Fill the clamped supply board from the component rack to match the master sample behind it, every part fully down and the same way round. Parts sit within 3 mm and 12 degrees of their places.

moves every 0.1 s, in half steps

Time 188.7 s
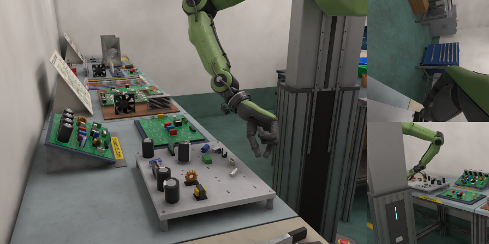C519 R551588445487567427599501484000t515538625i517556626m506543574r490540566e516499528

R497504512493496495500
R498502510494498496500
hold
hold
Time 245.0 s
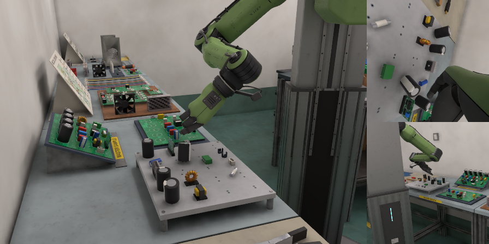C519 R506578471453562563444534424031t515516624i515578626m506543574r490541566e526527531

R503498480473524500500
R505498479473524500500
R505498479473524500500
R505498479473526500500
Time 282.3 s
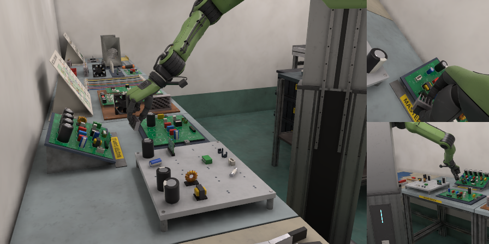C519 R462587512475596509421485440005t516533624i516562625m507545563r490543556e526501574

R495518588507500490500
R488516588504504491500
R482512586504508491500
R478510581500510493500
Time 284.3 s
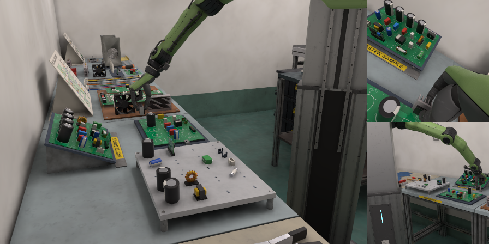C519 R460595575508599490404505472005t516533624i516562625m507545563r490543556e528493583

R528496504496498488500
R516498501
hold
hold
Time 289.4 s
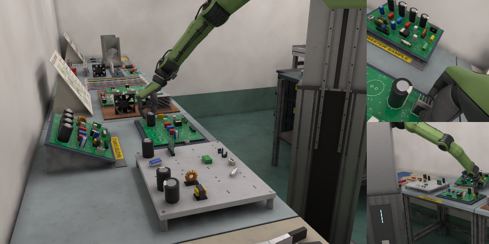C519 R465604576503599487404500473005t516533624i516562625m507545563r490543556e534504581

R500502500502500501500
hold
R500504500t501519493
hold
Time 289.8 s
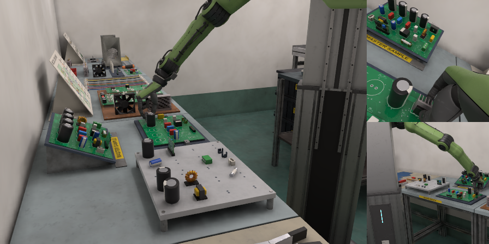C519 R465604576503599487404499473005t516533624i516562625m507545563r490543556e534504581

R500504500
R500506500502502501500
hold
R501508498
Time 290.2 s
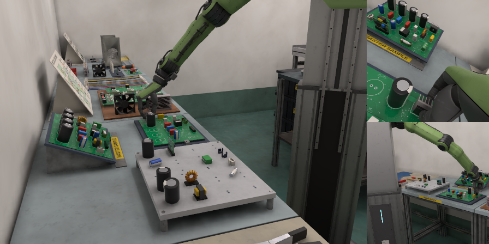C519 R465604576502599488404499474006t515533624i516562625m507545563r490543556e535504581

hold
R497502501
hold
hold
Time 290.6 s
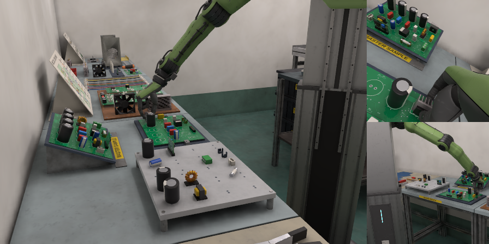C519 R465604576503599488403499474006t515532624i516561625m507545563r490543556e534504581

R500502500500500500500
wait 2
R500502500500500500500t502518495i502484495
R501502498t501508498i501493498
R501500498498500499500t500499500i500501500
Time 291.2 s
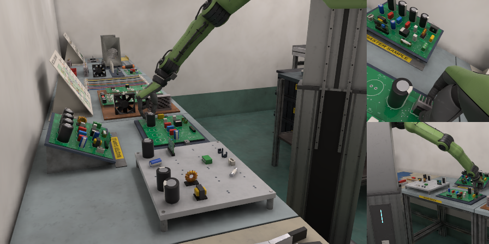C519 R465604576503599488404500474006t515532624i516562625m507545562r490543556e534504581

R500498500t500498500i500502500
R500488500495498497500t500497500i500502500
R500474500490498493500t500497500i500503500
R499460502483498489500t500494500i500506500m500499504r500499503
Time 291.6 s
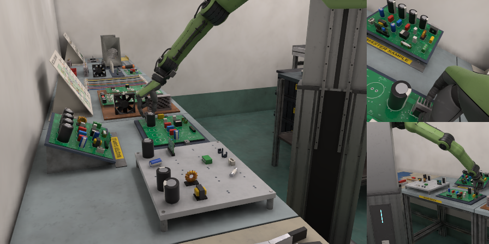C519 R465601576506599484404501473011t515529624i516565625m507545562r490543556e533502582

R499454504479496489500i500505500m500498507r500497506
R499468504m500498507r500497507
R500488500495500497500m500500506r500499506
Rt500499500i499501500m499501505r500500504
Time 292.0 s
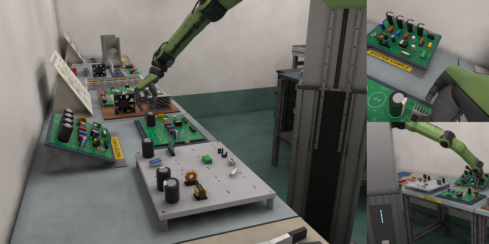C519 R464595576512596475404504471017t515524624i516570625m507543570r490540563e532499582

Rr500500503
hold
Rm500500501
R494496494502496501500t500491500i500508500
R483488482504490505500i500509500
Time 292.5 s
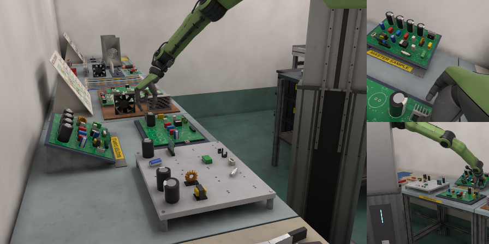C519 R464595576512596475405504471021t515522624i515572625m506543574r490540566e531499582

R467478462509484508500i500507500
R455468442511480512500
R454468427510478514500
R462474423507478514500
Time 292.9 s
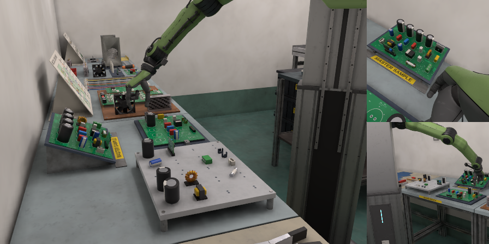C519 R456589565507598483409499458032t515515624i515579625m506543574r490540566e526493580

R472482419506482513500
R478484416504486512500
R485488414502490511500
R491492415500492512500
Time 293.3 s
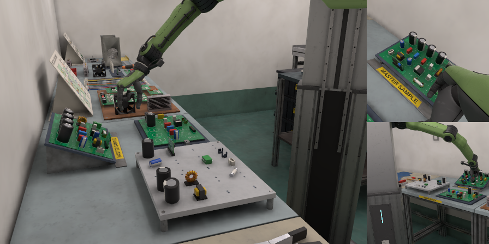C519 R451586548500599487415493448032t515515624i515579625m506543574r490540566e522490577

R497496417498494511500
R501498417496498509500
R505500420496500509500
R508500422496502509500
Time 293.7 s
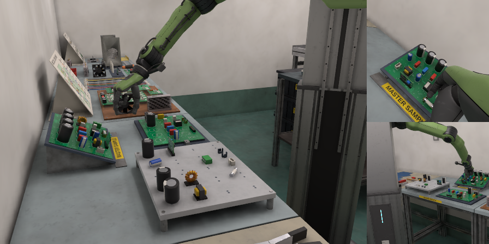C519 R450586531493599485417486447032t515515624i515579625m506543574r490540566e522492575

R511500424496504509500
R511498424498506511500
R511496428501506510500
R510492433501508510500
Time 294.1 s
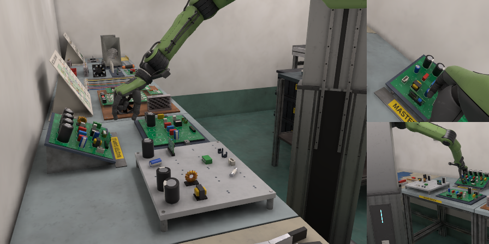C519 R452585516485598484416479450032t515515624i515579625m506543574r490540566e523498573

R509492439502508508500
R508492443503508509500
R508492448506508509500
R506490451507508507500
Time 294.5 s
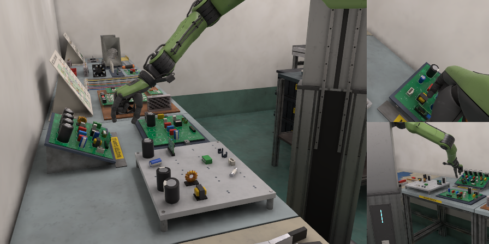C519 R454584504478597488415475454032t515515624i515579625m506543574r490540566e525504570

R508490458508510505500
R510488463511510505500
R512488467512510503500
R512490470512510503500
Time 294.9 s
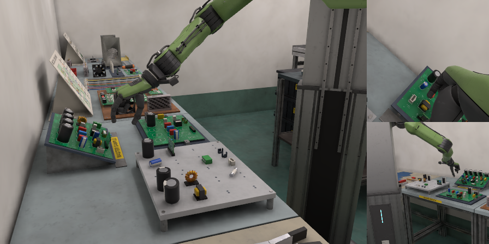C519 R456581496474597497412475459032t515515624i515579625m506543574r490540566e527511565

R515492469512510500500
R518492469513512499500
R525496469512512496500
R530498469512512493500
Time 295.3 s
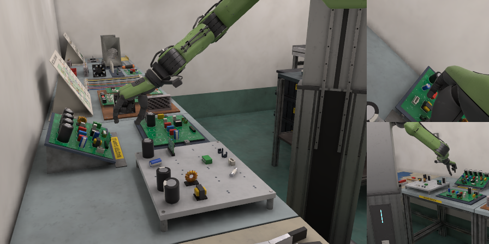C519 R460580490475597507409480464032t515515624i515579625m506543574r490540566e529518558

R535500465509512489500
R540502461509514487500
R543506459505514484500
R546506456501512484500
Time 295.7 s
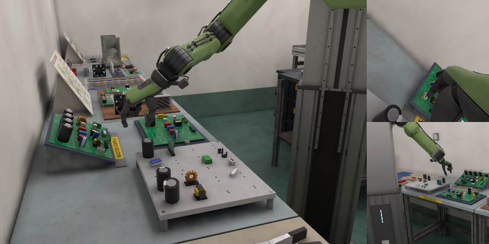C519 R468581483485598515404490472032t515515624i515579625m506543574r490540566e533525549

R541506460500510486500
R531504470499508490500
R519502482500504493500
hold
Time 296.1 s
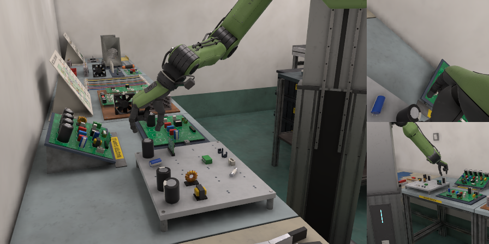C519 R475582477494599515403498477032t515515624i515579625m506543574r490540566e536529542

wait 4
R501500498
hold
hold
hold
R500508500t500503500i500497500
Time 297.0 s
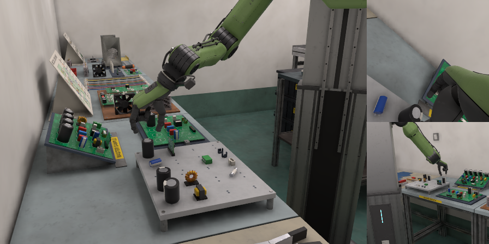C519 R475582476495599515403498477032t515515624i515579625m506543574r490540566e536529541

R499516502498500499500t501509499i501492499m500500499r500500499
R498524503498498499500t500504500i500497500m500501500r500501500
R498528503498498499500t500499500i500501500m500500501r500500501
R499530502498498499500m500500501r500500501
